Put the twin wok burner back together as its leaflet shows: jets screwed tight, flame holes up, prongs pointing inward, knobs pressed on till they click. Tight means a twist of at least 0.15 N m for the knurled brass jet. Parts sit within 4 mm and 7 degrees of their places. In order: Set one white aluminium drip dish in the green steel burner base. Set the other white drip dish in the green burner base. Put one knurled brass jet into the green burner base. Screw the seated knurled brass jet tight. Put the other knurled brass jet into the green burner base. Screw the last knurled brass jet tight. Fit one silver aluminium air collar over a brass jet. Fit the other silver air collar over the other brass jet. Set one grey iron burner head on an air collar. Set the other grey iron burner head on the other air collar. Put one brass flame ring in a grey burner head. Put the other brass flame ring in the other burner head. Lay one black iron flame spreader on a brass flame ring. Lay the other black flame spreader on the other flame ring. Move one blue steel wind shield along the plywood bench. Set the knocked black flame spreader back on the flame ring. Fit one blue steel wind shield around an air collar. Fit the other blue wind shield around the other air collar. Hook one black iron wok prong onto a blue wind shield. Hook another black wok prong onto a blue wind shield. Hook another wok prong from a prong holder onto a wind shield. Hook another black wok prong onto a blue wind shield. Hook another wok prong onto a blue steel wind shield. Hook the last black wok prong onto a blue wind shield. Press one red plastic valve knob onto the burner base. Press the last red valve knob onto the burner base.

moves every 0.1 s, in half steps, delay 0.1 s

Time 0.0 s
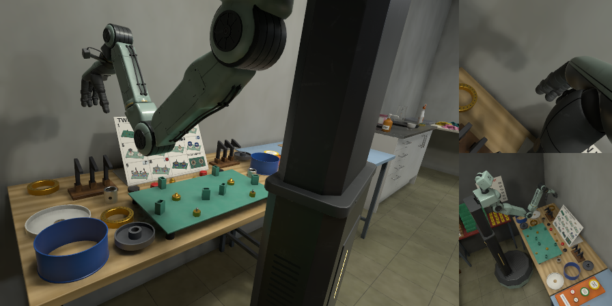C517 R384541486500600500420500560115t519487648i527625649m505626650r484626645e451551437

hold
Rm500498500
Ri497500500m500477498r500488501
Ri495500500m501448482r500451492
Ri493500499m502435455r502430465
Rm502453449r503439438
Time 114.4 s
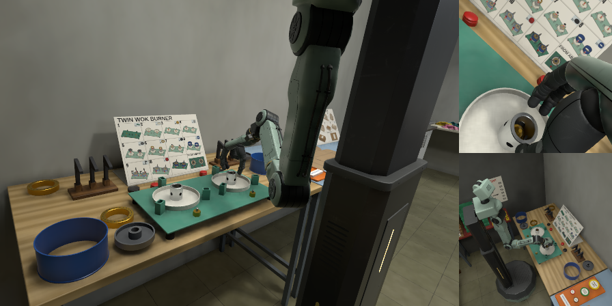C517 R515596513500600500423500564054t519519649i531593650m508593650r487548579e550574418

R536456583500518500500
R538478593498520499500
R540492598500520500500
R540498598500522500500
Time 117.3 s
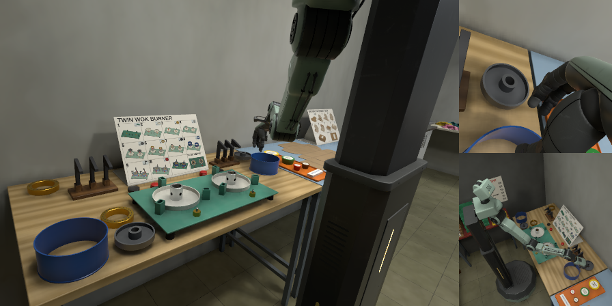C517 R552596603500600500480500598054t519519649i531593650m508593650r487548579e556545489

B529500500
B539500500
B544500500
B542500500
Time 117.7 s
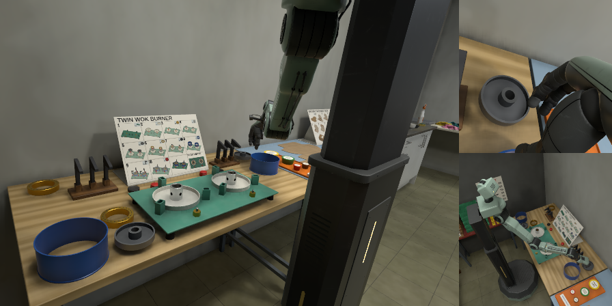C517 R545596611499600500480500598054t519519649i531593650m508593650r487548579e549545497

B533500501
B519500501
hold
R504496495
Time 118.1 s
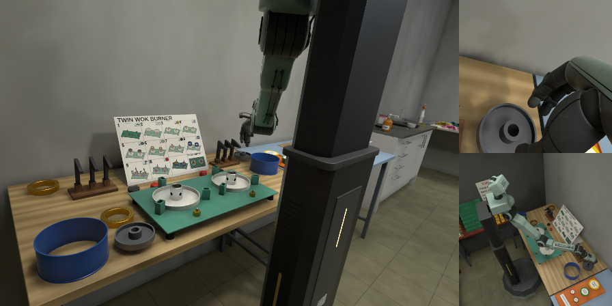C517 R534597623500600499480501598054t519519649i531593650m508593650r487548579e539544508

hold
hold
hold
hold
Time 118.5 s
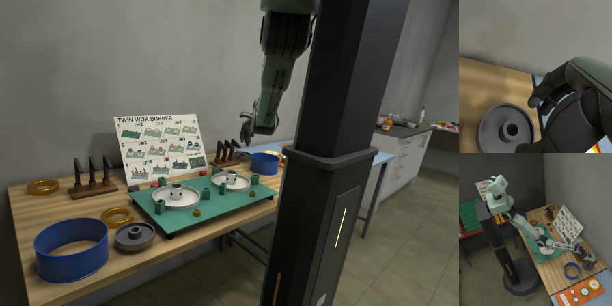C517 R535596622500600500480500598054t519519649i531593650m508593650r487548579e539545508

hold
hold
hold
hold
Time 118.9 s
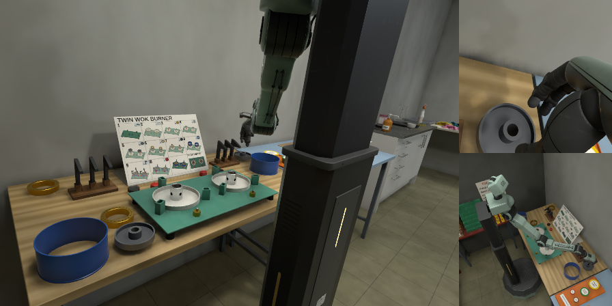C517 R535596622500600500480500598054t519519649i531593650m508593650r487548579e539545508

R493520510
R489538515
R491528511
hold
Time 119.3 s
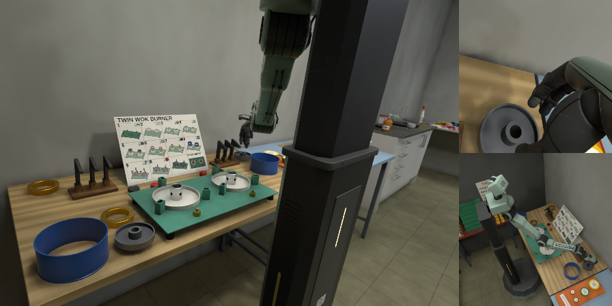C517 R534601624500600499480501598054t519519649i531593650m508593650r487548579e539543510

hold
hold
hold
hold
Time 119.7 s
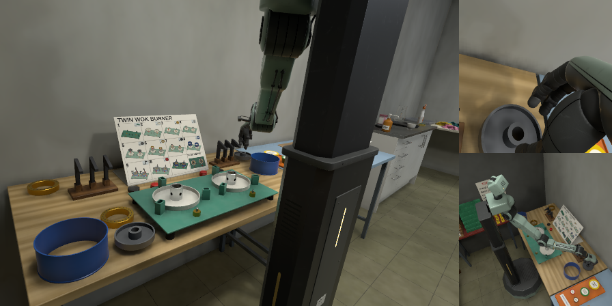C517 R533601625500600500480500598054t519519649i531593650m508593650r487548579e538542510

R502500501
hold
R502498501
hold
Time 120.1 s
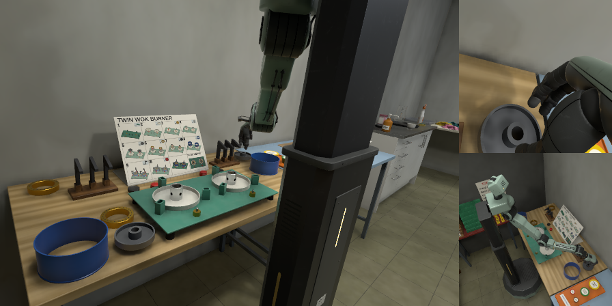C517 R534602625500600500480500598054t519519649i531593650m508593650r487548579e539542510

hold
hold
R496514498
R495530496501500498500
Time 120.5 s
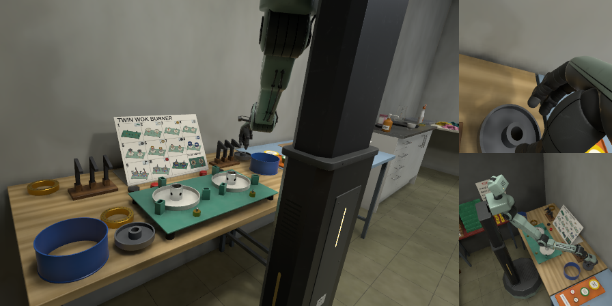C517 R534602625500600500480500598054t519519649i531593650m508593650r487548579e539542511

R497544497
R498548499
R500542500
R500532500
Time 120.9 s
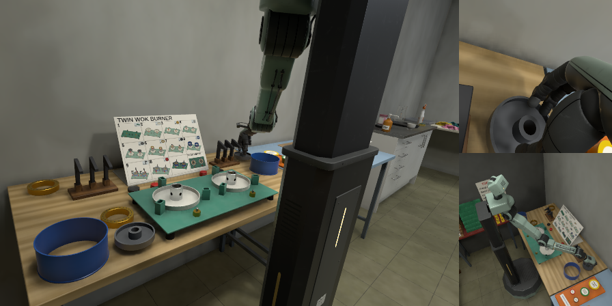C517 R533611624500600500480500598054t519519649i531593650m508593650r487548579e538542511

R501516498
hold
Rm501501500
hold
